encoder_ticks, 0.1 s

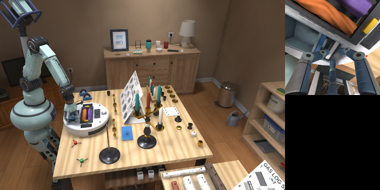R joints 40 20 125 1 31 50, 292 -259 92, -2 -3 -100, -1 -100 3, 29, tips 0 -18 147, 21 13 147, -21 13 147. Torso joints 319. Base. Camera 557 -1543 1080, 17 83 -53, 98 -19 2
2502,2274,3474,2057,2406,2619,29,0,-18,147,21,13,147,-21,13,147,319,0,0,2048

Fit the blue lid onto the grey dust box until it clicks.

2499,2265,3462,2056,2427,2624,29,0,-18,147,21,12,147,-21,13,147,319,0,0,2048
